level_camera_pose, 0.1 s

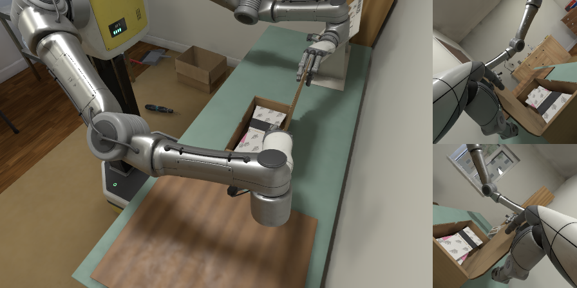R 159 538 442, 30 76 57, 9 -62 78, 51, tips 11 5 134, 16 97 136, 7 47 81, -11 44 72. L 298 535 740, -28 78 -56, 57 60 56, 51, tips 11 -5 134, 16 -97 135, 7 -47 80, -11 -43 71. Base. Camera 1525, 0 76 65, 100 0 0
R540634361530576557509438578051t500500500i500500500m500500500r500500500 L575634435472578444557560556051t500500500i500500500m500500500r500500500 B500500500

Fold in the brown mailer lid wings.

R540635361530576558511437577051i500500499m501500500r500499500 L574634435472578444555561557051i500501500
